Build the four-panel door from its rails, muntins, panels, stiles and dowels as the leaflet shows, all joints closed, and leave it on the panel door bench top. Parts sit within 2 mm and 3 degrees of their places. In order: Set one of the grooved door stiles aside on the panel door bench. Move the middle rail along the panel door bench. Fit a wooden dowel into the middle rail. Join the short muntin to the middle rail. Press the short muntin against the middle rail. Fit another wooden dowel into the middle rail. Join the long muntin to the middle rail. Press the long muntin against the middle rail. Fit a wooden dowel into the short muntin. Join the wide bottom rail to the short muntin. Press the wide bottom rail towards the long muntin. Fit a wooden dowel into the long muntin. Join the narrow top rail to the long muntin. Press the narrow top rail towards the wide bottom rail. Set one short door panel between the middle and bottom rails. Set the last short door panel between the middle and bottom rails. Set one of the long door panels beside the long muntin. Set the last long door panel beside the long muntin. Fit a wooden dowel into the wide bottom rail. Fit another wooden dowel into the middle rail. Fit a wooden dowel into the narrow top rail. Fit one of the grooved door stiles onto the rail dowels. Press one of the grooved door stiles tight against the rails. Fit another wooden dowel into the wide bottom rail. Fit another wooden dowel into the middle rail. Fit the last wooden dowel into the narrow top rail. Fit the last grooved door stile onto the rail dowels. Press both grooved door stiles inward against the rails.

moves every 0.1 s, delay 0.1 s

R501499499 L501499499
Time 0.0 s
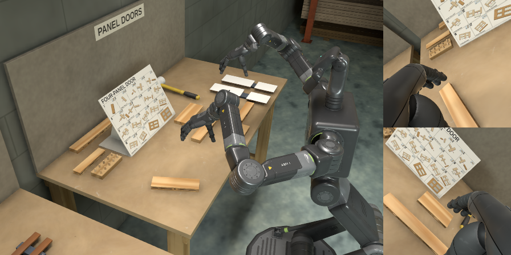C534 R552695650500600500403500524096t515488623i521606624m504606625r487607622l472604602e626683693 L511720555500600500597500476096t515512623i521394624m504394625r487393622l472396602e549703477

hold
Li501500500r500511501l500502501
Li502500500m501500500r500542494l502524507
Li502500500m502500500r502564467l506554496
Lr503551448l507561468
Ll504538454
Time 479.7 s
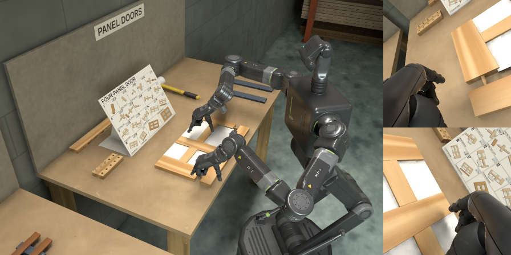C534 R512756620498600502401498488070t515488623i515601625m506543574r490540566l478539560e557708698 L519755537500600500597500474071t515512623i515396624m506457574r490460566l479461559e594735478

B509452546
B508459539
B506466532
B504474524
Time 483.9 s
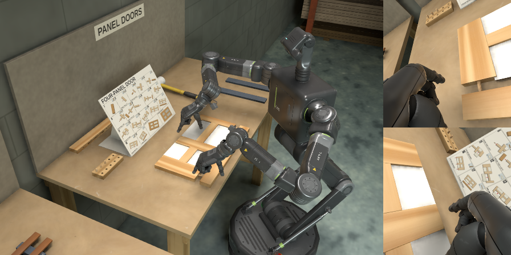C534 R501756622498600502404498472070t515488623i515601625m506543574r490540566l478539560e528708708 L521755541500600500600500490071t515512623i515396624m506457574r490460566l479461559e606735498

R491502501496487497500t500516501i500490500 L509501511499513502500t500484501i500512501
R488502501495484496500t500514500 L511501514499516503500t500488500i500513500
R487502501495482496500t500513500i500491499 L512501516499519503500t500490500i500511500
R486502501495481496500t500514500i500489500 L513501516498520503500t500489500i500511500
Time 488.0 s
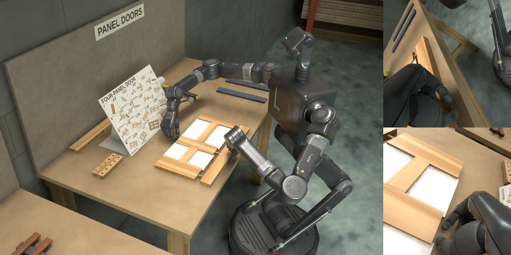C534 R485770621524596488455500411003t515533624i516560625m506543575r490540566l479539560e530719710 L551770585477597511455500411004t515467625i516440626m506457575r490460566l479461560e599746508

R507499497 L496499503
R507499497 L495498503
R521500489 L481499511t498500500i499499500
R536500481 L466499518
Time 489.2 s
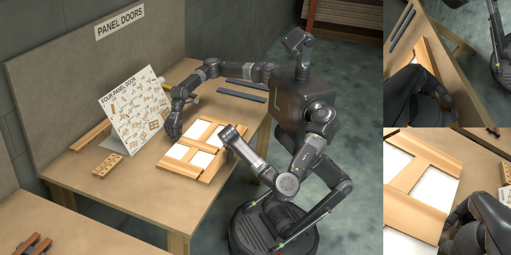C534 R488770620519598489452499412003t512533624i516559625m506543575r490540566l479539560e531719713 L548770587482598510453500412003t516466624i515439625m506457575r490460566l479461560e594746512

Rt511496501i500501500 Lt499493498i501508498m500500497r500500497l501500497
R502499499t512496501 L502498500
R497498502 L507497497m500500497r500500497l501499497
R495494504500500499500t511498500 L510494496501499502500i500502499m500500497r500500497l501500497
R497490506499499498500t506499500 L510491499502499503500t499502501i500498501m500500497r500500497
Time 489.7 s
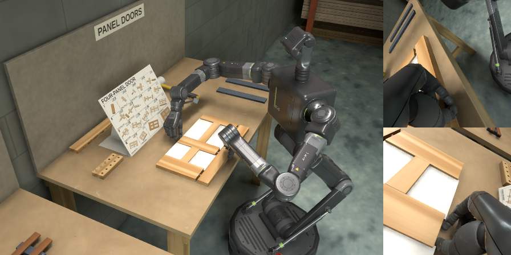C534 R487770620519597489452499412006t518530625i516560625m506543575r490540566l479539560e531719712 L549770587482598510453500412000t516460623i517446624m506457572r490460563l479461557e595745511

R504488513499498497500t503500500 L512489509502498503500t499507502i499493502m500500502r500499503l500501502
R509490523499498497500t494502500 L515490521501498503500m500501504
R516493534500498498500t492503499 L520493534
R522496543500499499500t492503499 L524496542500500501500m500500502r500500502l500500502
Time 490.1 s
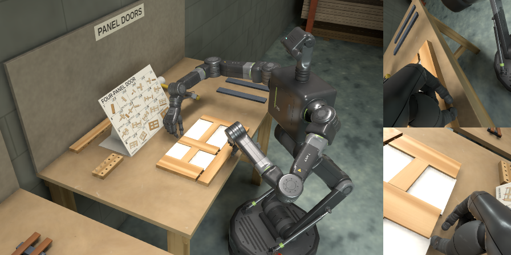C534 R488766626523597488454500411006t523530625i516560625m506543575r490540566l479539560e533718716 L554766591477597512455500411001t515465624i516441625m506457572r490460564l479462557e596746510

R525499548 L526498547
R526499548 L527499548
R526499548 L527499549l500499501
R527499547 L526499548
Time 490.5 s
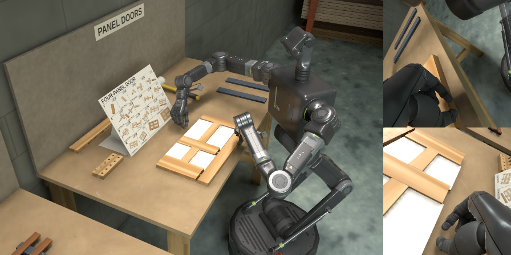C534 R497765645523596488455500411004t515533624i516560625m506543575r490540566l479539560e545716731 L563765610477597511455499411004t515467624i516440625m506457574r490460566l479462559e588749520

R526499547 L526499547
R525500545 L525500546
R523503538 L521502540
R520506527 L514506531
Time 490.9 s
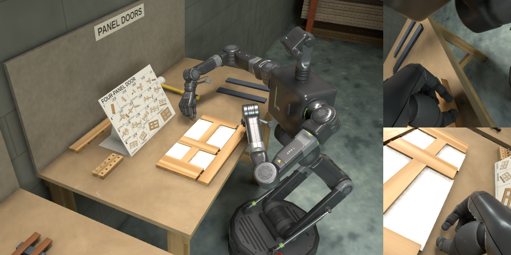C534 R507766664523597488455500411004t515533624i516560625m506543575r490540566l479539560e561711744 L573766630477597511455499411004t515467624i516440625m506457574r490460566l479461560e579752535

R514508515 L507509519
R509509506 L501510510
R507507498 L495507505
R507504495 L491503504
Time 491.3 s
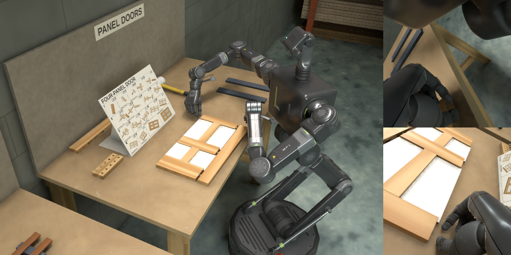C534 R513769672524596488455500411004t515533624i516560625m506543575r490540566l479539560e569708748 L577769639477597511455499411004t516467625i516440625m506457574r490460566l479461560e577754544

R506501496 L492500503
R506500496
R517500489i500501500 L482500506t496499500i498498501
R535500479 L464500516i498497501
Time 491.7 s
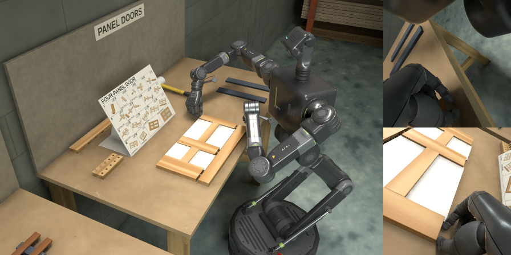C534 R514770672523597488454500411004t515533624i515561626m506543575r490540566l479539560e570708748 L575770640478597511454500411003t518467625i517442625m506457574r490460566l479461560e577754545

R542501476 L459500517t494498499
R500499499500500500500t502500500i502491498 L500499499500500500500t490499499i496494501
R498500502501498500500t500499500i505469497 L503500496500500501500t488502500i494496501
Ri506463495 Lt485509502i495503499
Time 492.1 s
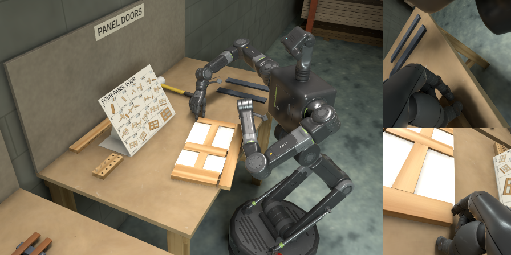C534 R515769671518598488448499414011t515533624i514574627m506543574r490540566l479539560e573706750 L573769643481598511452501412000t520461623i516436626m506457574r490460566l479461560e575753548

R505499497500497500500i503485496 Lt488507501i500502500
Ri500498500 Lt489506500i500503499
Ri498507503 Lt493505500
R499499499i498508503 Lt496504500
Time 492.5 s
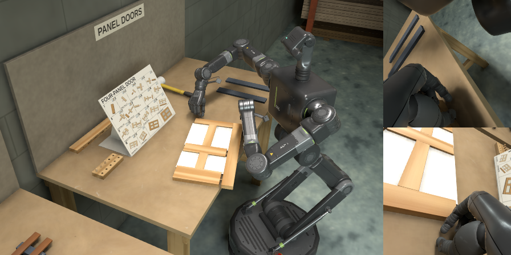C534 R516769671517598489450499413001t515532624i517553623m506543574r490540566l479539560e573706750 L572769644481598511452500412004t510466624i515438626m506457574r490460566l479461560e575753548

Ri499506501 Lt499504501i500499500
R498499500500499499500t500494500i499508500 L500499497500499501500t500511501i500493500
R496500500499498497500 L501499494501498502500t501512501
R494497500499497497500 L503495492501498502500t502511500
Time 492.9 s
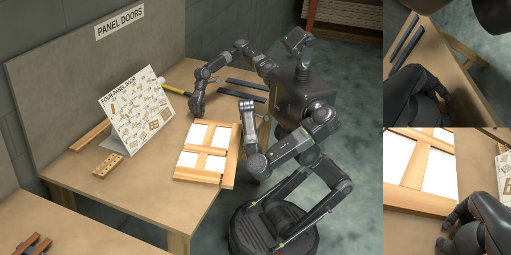C534 R516769671518598489451499413007t515531624i515562625m506543575r490540566l479539560e573707750 L573769643481598511452500412007t510469624i516438625m506457574r490460566l479461560e575753548

R492492500499496497500 L504490491502498502500t502507500i499498500
R493484501499497498500 L505483492501498502500t503499500
R495477501500498498500i500501500 L505477494t503495500
R497476501 L505475497
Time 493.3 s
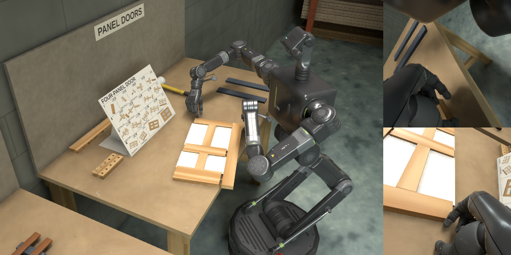C534 R513766672523597488455500411014t515526624i515566625m506543575r490540566l479539560e570708748 L574766640477597512455500411020t512479624i515433625m506457574r490460566l479461560e575752545

R498480501 L503479498
R499487500 L502487499
L501494499t501499500
R500498499 L501498499
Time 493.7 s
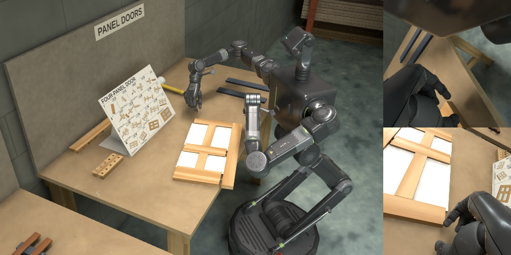C534 R512758672524596489456500410014t515526624i515567625m506543575r490540566l479539560e569707748 L575758640477597511455500411015t514474624i515433625m506457574r490460566l479461560e572748546

hold
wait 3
R501500498 L500500498
hold
hold
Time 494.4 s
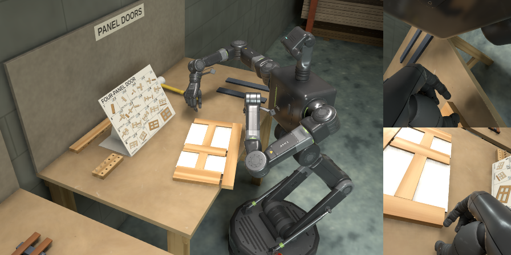C534 R512758672524596489456500410014t515526624i515567625m506543575r490540566l479539560e569707748 L575758639477597511455500411014t515474624i515433625m506457574r490460566l479461560e572748546

R500499499
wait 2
B500501500
B501509500
B503524499
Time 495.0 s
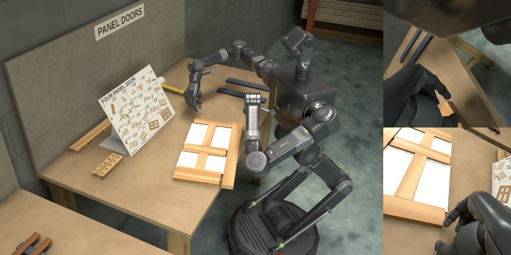C534 R512758672524596489456500410014t515526624i515567625m506543575r490540566l479539560e569708748 L575758639477597511455500411014t515474624i515433625m506457574r490460566l479461560e572748546

B505540499
B506551499
B507557499
B507558499
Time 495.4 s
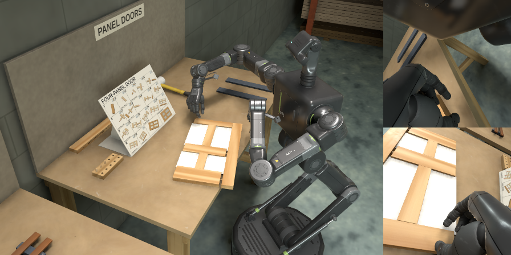C534 R516758655524597489455501410014t515526624i515567625m506543575r490540566l479539560e572708734 L579757622477597512455500411014t515474624i515433625m506457574r490460566l479461560e575748531

B506554499
B505542499
B503528499
B501513500
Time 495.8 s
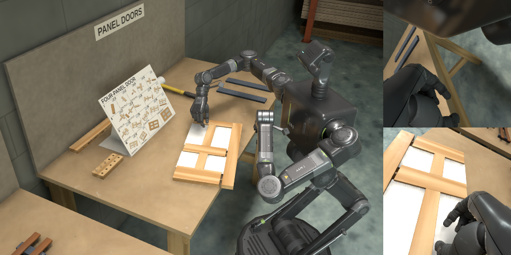C534 R521758635524597489455501411014t515526624i515567625m506543575r490540566l479539560e578708713 L583757602477597512455500411014t515474624i515433625m506457574r490460566l479461560e579748511

R500500503499500500500
R500500503
hold
hold
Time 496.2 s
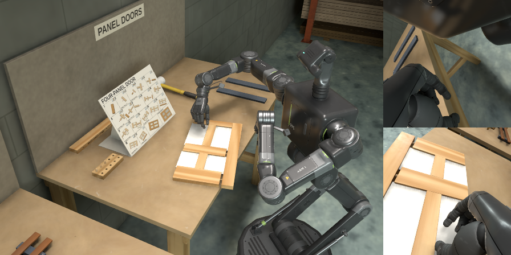C534 R521758635524596488455500411014t515526624i515567625m506543575r490540566l479539560e579708710 L584758602477597511455500411014t515474624i515433625m506457574r490460566l479461560e580748508

hold
hold
hold
hold
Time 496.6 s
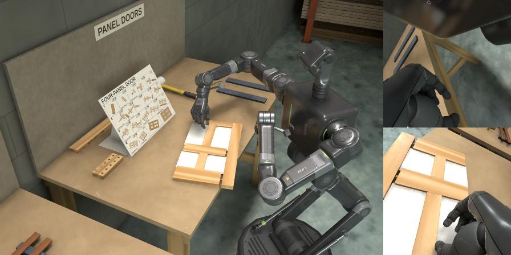C534 R521758634524596488455500411014t515526624i515567625m506543575r490540566l479539560e579708710 L584758601477597512455500411014t515474624i515433625m506457574r490460566l479461560e580748508

hold
hold
R495499488500499500500t500505500i500496500 L495500489500499500500t500495500i500505500
R488499476500498500500 L489500478500497500500
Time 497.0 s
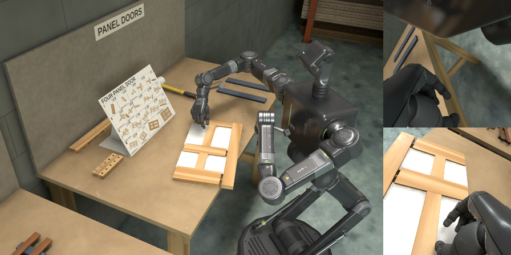C534 R520758633524596488455500410013t515527624i515566625m506543575r490540566l479539560e577708709 L583758600477597511455500411013t515473624i515434625m506457574r490460566l479461560e581748507

R479500462500496500500t500505500i500496500 L482501466500496500500t500495500i501505500
R475500454500495500500t500502500 L478501460500495500500t500500499i500501500
R472500449500495501500t501507498i501493498m500500499r500500499l500500499 L474501455500494500500t500494498i501507498m500500499r500500499l500500499
R472499448500495501500t500501500i500499500m500501500r499500500l501500500 L474501453500494500500t500499500i500502500m500499500r499500500l501500500
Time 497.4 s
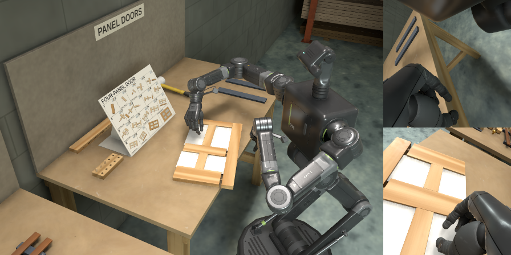C534 R513758618525596489460500408006t515531624i515563625m506543574r490540566l479539560e565713702 L576758587476597510460500408007t515469624i516438625m506457574r490460566l479461560e585748496

R472499448500495501500t501504499i501496499m500500499r500500499l501500500 L474500453500494500500t500498500i500504499
R473498448500495501500t501510497i501490497m500500497r500501498l500501498e459507455 L474500454500494500500t501492498i501509497m500500498r500500498l500500498
R473499449500495501500t500499500i500501500m500500501r500500501l500500501e463505452 L474500454500493500500t500501501i500498501m500501500r501500500l500501500
R473498449500495501500t500504499i500497499m500500499r500500499l500500499e467503450 L475501454500493500500t500499500i500501500l500501500
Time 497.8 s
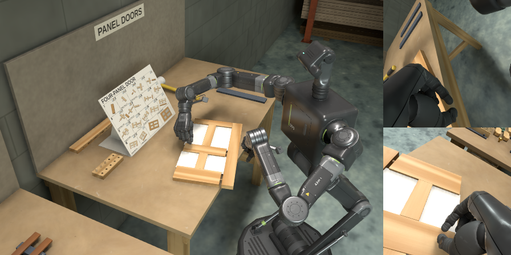C534 R501758597525596491467500405000t516539622i517554623m506543572r490541565l479539558e548719685 L565759568476597508469500405000t516463623i517446623m506456573r490460565l479461559e595746481

R473499450500495501500t499494502i499506502m500500502r500500501l500500501e470502446 L476503455500494500500t500495499i500504499m500500498r500500498l500500499
R473501450500495501500t500501500i500499500m500500499e474501443 L477505458499495500500t500502501i500497501m500500501r499500501l500499500
R474503450500495501500t501506498i501494498m500500497r500501498l500500498 L481505464499495501500i499494501
R475505452500495501500t500497501i500503501m500500501r500500501l500500501 L486504473500496501500m500500502r500500502
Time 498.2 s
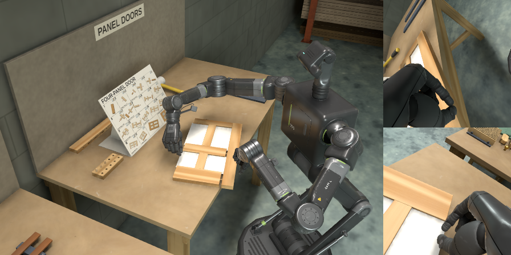C534 R490759576526596493475500403000t515537623i516557624m506544573r490540565l479539559e535719662 L555760550475597506477500403000t515463624i516444624m506457573r490460565l479461559e603744472

R479505461500496501500i499505502 L493502485500498500500
R485504471m500500502
R492502485500499501500
R497500495
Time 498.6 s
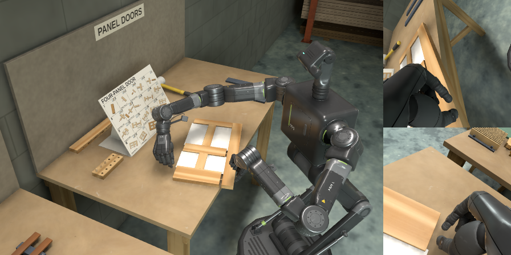C534 R482761561526596495479500402003t515534624i516560625m506544574r490540566l478539560e530719640 L552761544475597506479501402004t515467625i516440625m506457574r490460566l479461559e607744469

hold
hold
hold
hold
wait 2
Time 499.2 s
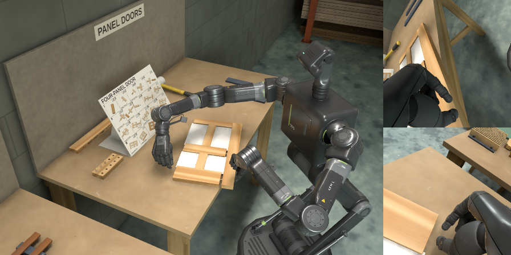C534 R481761561525597495480500402003t515534624i516560625m506544574r490540566l478539560e530719637 L553761544475597506479500402004t515467625i516440625m506457574r490460566l479461559e607744469

R501499501
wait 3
R502503501 L501505500
R503509500 L501510500
R504515500 L501515501
R504516499 L501516501
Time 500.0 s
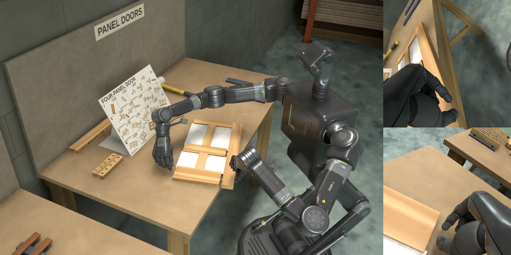C534 R482764561525597495480500402003t515534624i516560625m506544574r490540566l478539560e530720638 L553764544475597506479500402004t515467625i516440625m506457574r490460566l479461559e607744469

R503515500 L501514500
R502511500 L500511500
R505505499 L497506501
R509501499 L494501502500500501500
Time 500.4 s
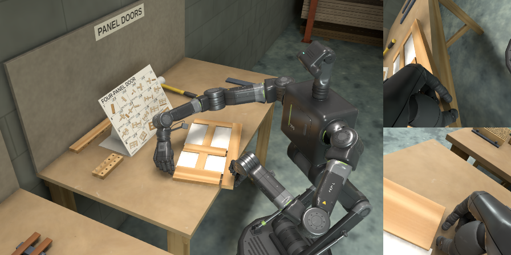C534 R483770561525597495480500402003t515534624i516560625m506544574r490540566l478539560e531724638 L552770544475597505479500402004t515467625i516440625m506457574r490460566l479461559e609747470

R508499499 L495498502
R507499499 L494499502
R523499495e501500514 L477499505t497500500
R540499491e503501524 L461499509t496500499i499499501
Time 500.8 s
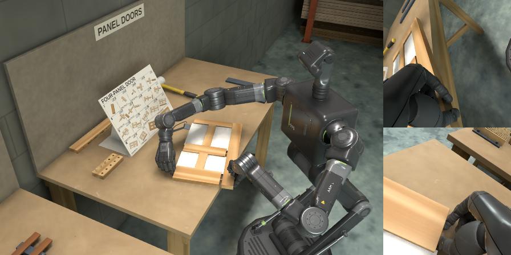C534 R485770561524597495479500402003t514534624i515561626m506544574r490540566l478539560e531724640 L551770545476597506479500402003t518467625i517441625m506457574r490460566l479461559e608747470

R542500489499497498500 L462499508t494499499i498497502
R501499501500500500500t505497501i502491498 L501499500500500500500t491499499i495493503
Rt508493502i503485497 Lt489499499
Rt509493502i503484497 Lt489501499i495493501
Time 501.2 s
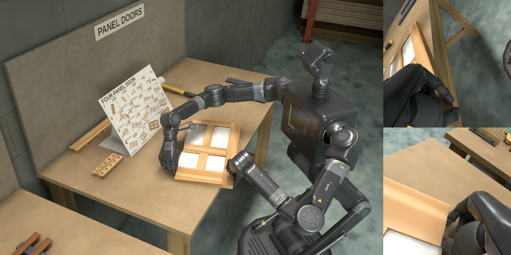C534 R486770562521598494474500404004t512535624i515565626m506544574r490540566l478539560e532724646 L550770546480598506477501403003t518466624i516440626m506457574r490460566l479461559e605747472

Ri501494499 Li499498500
R504499499t507497501 Lt492502500i499499499
hold
R504499499t507498501i500498499 L499499501t495501501i500501500
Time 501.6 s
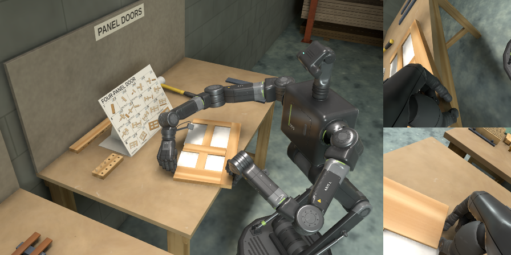C534 R485769562521598494475500403004t513532624i516558625m506544574r490540566l478539560e532724645 L550770546480598506477501403004t517467624i515438625m506457574r490460566l479461559e605747472

R499498500 L504498500t498499500i501505499m500500499r500500499
R494497502t508498501 L509497499t499494498i502509497m500500497r500500497l500500498
R494493504500497498500t507499501i500501500 L510493501500499502500t499500500i500500499m499500500r499500500l500500501
R497490507500495497500i499503501 L509490506500497503500i499497501m500500501r500500501
